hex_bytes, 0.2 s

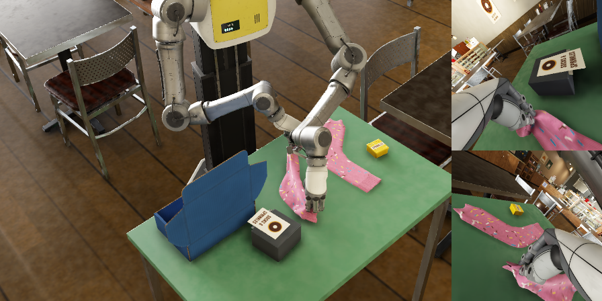R 140 1469 1558, 1 100 0, 92 -1 -38, 0, tips 17 42 134, 25 55 136, 7 53 135, -11 51 131. L 166 1469 1262, 0 100 0, 7 0 100, 0, tips 17 -42 135, 26 -54 136, 5 -53 135, -11 -51 132. Base. Camera 1536, -5 69 73, 100 8 0

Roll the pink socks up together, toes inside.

8EF84567680C7F37CCFEC80080080080080080080080080080080080074A8BC66A7EE7FD7DEFF1800800800800800800800800800800800800800800800
